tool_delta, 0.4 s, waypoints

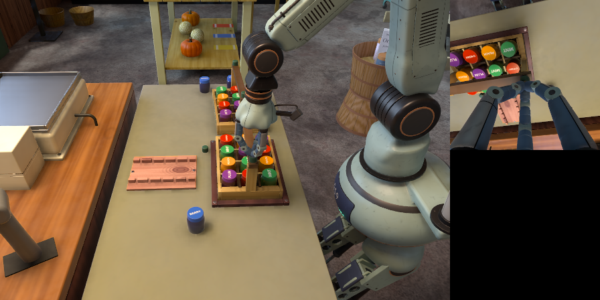R 76 538 670, -1 100 0, -60 -1 -80, 0, tips 0 -7 147, 5 3 147, -6 4 147. Base. Camera 715, 1 63 78, 100 -1 0

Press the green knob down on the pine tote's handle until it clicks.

R501499489501501500511t500515491i480489486m520488486 B500500500
